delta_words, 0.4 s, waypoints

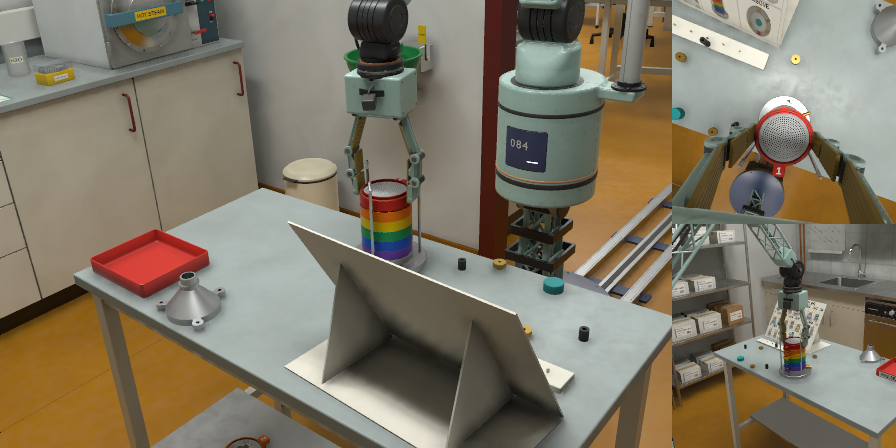R 64 579 1352, 0 100 0, -87 0 48, 107. Base. Camera 756, -3 44 90, 100 6 0

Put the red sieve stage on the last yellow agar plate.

R down 5 open 15
